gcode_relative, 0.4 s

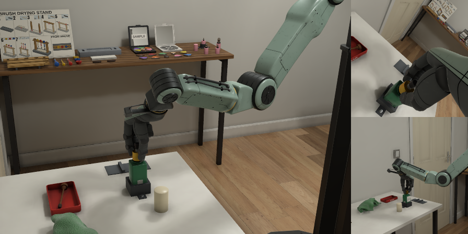R 676 214 125, 1 0 -100, 38 -93 0, 22, tips 20 34 149, 31 76 150, 8 75 149, -13 52 67. Camera 720 1358 685, -12 -92 -37, -99 12 2

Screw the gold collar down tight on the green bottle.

G91 G1 X0.7 Y0.1 Z0.7 A0.0 B0.3 C17.0 S25.1
M100 (thumb) -0.6 -4.9 -0.5
M100 (index) 0.2 3.0 -0.5
M100 (middle) 0.2 3.3 -0.4
